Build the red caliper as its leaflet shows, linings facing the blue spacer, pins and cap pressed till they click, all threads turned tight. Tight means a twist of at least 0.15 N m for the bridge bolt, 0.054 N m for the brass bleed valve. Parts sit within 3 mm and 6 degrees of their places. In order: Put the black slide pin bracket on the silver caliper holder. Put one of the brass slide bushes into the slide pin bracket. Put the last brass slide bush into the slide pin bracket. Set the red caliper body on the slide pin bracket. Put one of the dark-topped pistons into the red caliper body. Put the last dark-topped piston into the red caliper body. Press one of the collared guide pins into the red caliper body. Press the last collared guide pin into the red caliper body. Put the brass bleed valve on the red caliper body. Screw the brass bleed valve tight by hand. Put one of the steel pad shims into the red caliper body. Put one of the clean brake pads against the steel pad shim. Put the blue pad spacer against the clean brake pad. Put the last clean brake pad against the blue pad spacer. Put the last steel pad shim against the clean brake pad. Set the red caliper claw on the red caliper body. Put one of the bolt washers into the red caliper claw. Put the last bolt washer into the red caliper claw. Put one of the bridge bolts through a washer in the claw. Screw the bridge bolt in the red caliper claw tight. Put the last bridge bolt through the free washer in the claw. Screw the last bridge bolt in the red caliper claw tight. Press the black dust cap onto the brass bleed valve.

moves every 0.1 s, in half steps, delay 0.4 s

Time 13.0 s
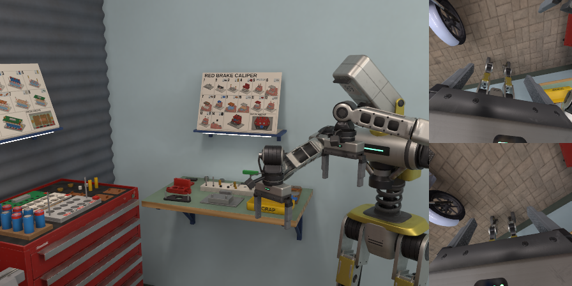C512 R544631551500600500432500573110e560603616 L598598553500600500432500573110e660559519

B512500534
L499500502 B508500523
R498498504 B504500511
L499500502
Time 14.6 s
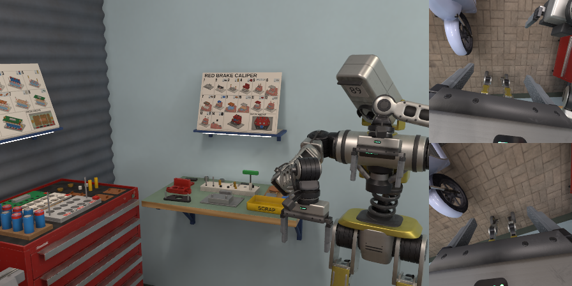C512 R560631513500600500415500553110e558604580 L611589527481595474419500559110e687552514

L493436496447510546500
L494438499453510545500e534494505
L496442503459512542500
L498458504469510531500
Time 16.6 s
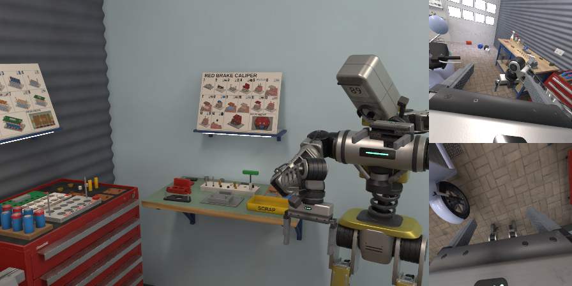C512 R561631508491599487413498549110e558605581 L608562526427518433432500574110e702550515

R502476458459438558500e456504547
R516476470463430564500e454506555
R523478487469424570500e452504563
R524484506474422577500e450498571
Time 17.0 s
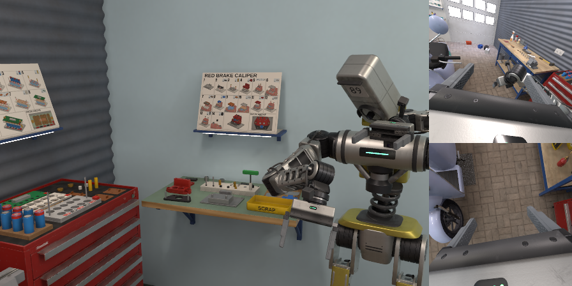C512 R555628496469580449405478523110e550607589 L608562526427518434432500574110e702550515

R528492524478422586500
R535502540483422589500
R544510553487426586500
R550518566486430579500
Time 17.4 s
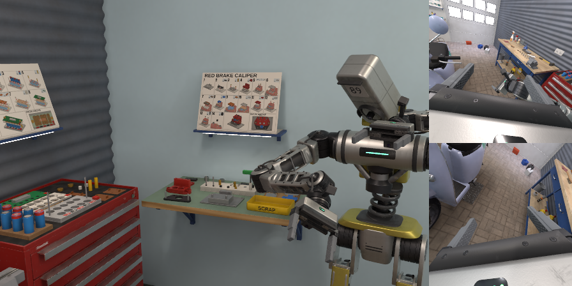C512 R560623493473548417427433485110e540607601 L608562526427518434432500574110e702550515

R557526575487436570500
R556528576490442560500
R552526572491450550500
R545522563491458538500 L500500500
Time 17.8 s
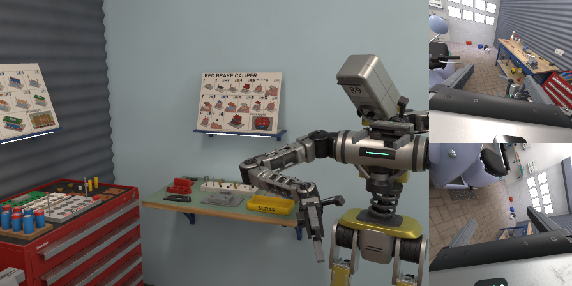C512 R567624502495530405486405471110e533605614 L608562526427518434433500574110e702550515

R536518551494468528500
R522512535495480518500
R512504516498490508500
R503502504
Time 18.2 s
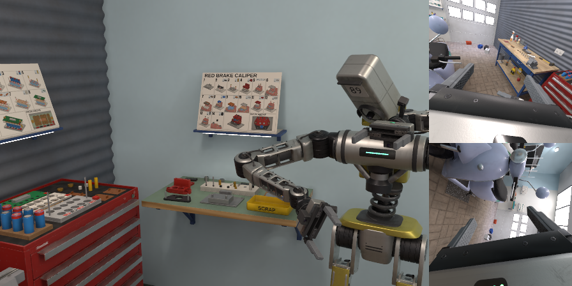C512 R580631520525526407540410485110e528602630 L608562526427518434432500574110e702550515

hold
hold
hold
R501498498500498500500
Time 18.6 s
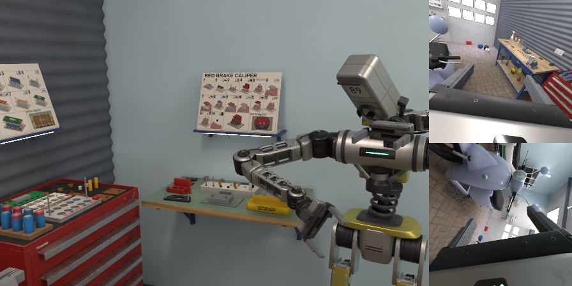C512 R583632524532527409549413491110e527601633 L608562526427518433432500574110e702550515

R509490500496494503500
R522474501488486509500
R538456505481476517500
R553440511472466526500
R569430519464456533500
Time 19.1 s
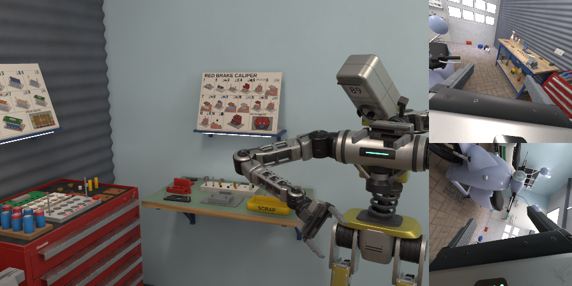C512 R584631524533526409550413493110e527600633 L608562526427518433432500574110e702550515

R582424533456446542500
R590426552452438551500
R593438571446432557500
R589454587442428564500
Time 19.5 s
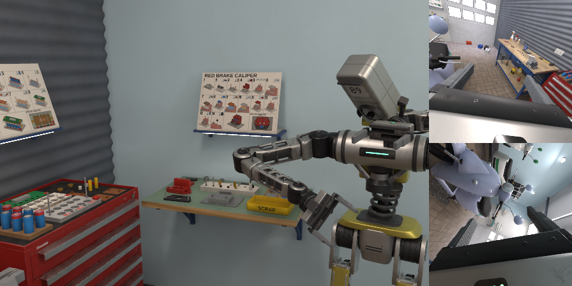C512 R595620527550517415562425522110e527598632 L608562526427518433432500574110e702550515

R575476600438424571500
R556500606438420576500e499454490
R533522607441420579500
R503538599443422583500
